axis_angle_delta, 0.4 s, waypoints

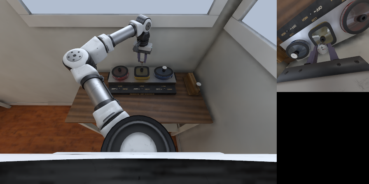R 789 -26 1020, 0 0 -100, 28 96 0, 33. Base. Head 0 57. Camera 240 0 1454, 54 0 -84, 0 -100 0

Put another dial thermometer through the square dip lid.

position: 0.1 0.1 -5.2; gripper: 0.0
